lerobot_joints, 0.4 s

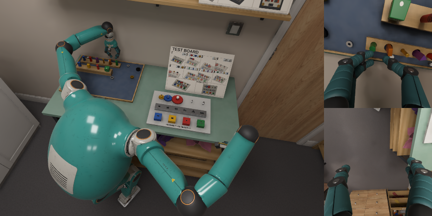R joints 104 141 -69 109 115 -99 -30, 272 -555 1013, 0 0 -100, 89 46 0, 126, tips 0 -75 146, 12 74 147, -12 74 147. L joints 90 89 -52 83 -88 94 143, 552 461 902, 6 3 -100, -58 81 -1, 19, tips 0 19 146, 12 -18 147, -12 -17 147. Torso joints 372. Base. Camera -187 -487 1824, 50 33 -80, 60 -80 5
{"right_j1.pos": 104.3, "right_j2.pos": 140.6, "right_j3.pos": -69.3, "right_j4.pos": 108.8, "right_j5.pos": 115.4, "right_j6.pos": -98.7, "right_j7.pos": -30.0, "right_grip.pos": 100, "right_thumb_x.pos": 0.0, "right_thumb_y.pos": -74.9, "right_thumb_z.pos": 145.6, "right_index_x.pos": 11.5, "right_index_y.pos": 73.7, "right_index_z.pos": 146.7, "right_middle_x.pos": -11.5, "right_middle_y.pos": 73.7, "right_middle_z.pos": 146.7, "left_j1.pos": 90.0, "left_j2.pos": 88.5, "left_j3.pos": -52.5, "left_j4.pos": 82.8, "left_j5.pos": -87.8, "left_j6.pos": 93.7, "left_j7.pos": 143.3, "left_grip.pos": 15, "left_thumb_x.pos": 0.0, "left_thumb_y.pos": 19.1, "left_thumb_z.pos": 145.6, "left_index_x.pos": 11.5, "left_index_y.pos": -17.7, "left_index_z.pos": 146.6, "left_middle_x.pos": -11.5, "left_middle_y.pos": -16.6, "left_middle_z.pos": 146.6, "t1.pos": 371.7, "forward.pos": 0.0, "left.pos": 0.0, "turn_left.pos": 0.0}

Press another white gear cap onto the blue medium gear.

{"right_j1.pos": 104.3, "right_j2.pos": 140.6, "right_j3.pos": -69.3, "right_j4.pos": 108.8, "right_j5.pos": 115.4, "right_j6.pos": -98.7, "right_j7.pos": -30.0, "right_grip.pos": 100, "right_thumb_x.pos": 0.0, "right_thumb_y.pos": -74.9, "right_thumb_z.pos": 145.6, "right_index_x.pos": 11.5, "right_index_y.pos": 73.6, "right_index_z.pos": 146.8, "right_middle_x.pos": -11.5, "right_middle_y.pos": 73.6, "right_middle_z.pos": 146.8, "left_j1.pos": 83.6, "left_j2.pos": 91.1, "left_j3.pos": -53.3, "left_j4.pos": 78.4, "left_j5.pos": -90.9, "left_j6.pos": 84.3, "left_j7.pos": 140.0, "left_grip.pos": 20, "left_thumb_x.pos": 0.0, "left_thumb_y.pos": 21.4, "left_thumb_z.pos": 145.8, "left_index_x.pos": 11.5, "left_index_y.pos": -20.3, "left_index_z.pos": 146.9, "left_middle_x.pos": -11.5, "left_middle_y.pos": -20.7, "left_middle_z.pos": 146.3, "t1.pos": 371.7, "forward.pos": 0.1, "left.pos": -0.2, "turn_left.pos": 0.0}
